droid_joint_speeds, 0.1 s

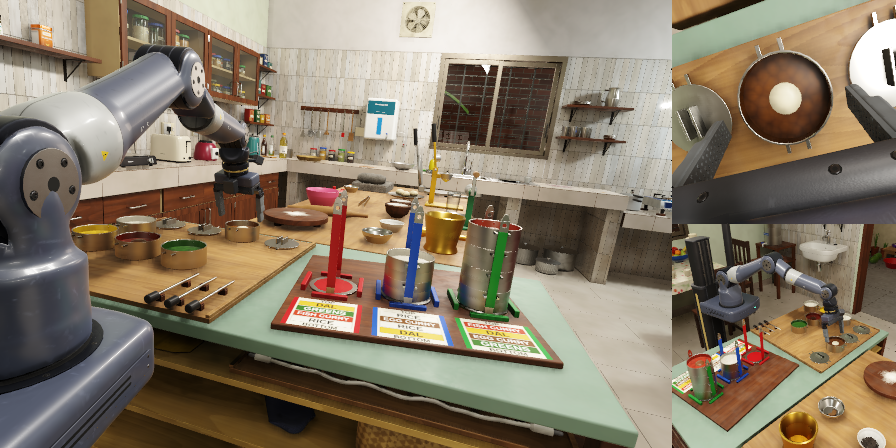R joints 1 73 28 -3 65 13, 781 -25 83, 25 -6 -97, -23 -97 0, 110. Torso joints 497. Base. Camera -279 -328 316, 98 3 -22, 5 -99 9

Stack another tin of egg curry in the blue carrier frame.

[0.02, 0.30, -0.28, 0.00, -0.02, -0.02, 0.00, -0.001, 0.000, 0.000, 0.00]
